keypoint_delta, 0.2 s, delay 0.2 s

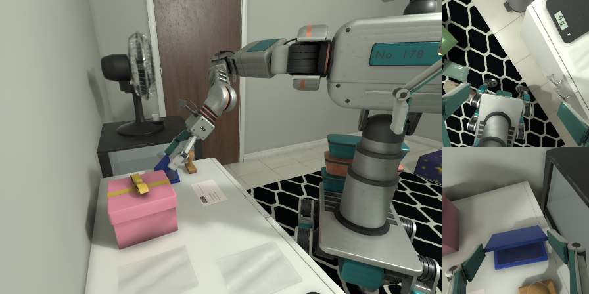R -175 318 688, -67 71 -22, -32 0 95, 110. L 358 122 323, 0 100 0, -93 0 37, 144. Camera 386, -1 38 93, 100 2 0

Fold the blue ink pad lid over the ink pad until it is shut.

R482511494565548526568549518 L500500500
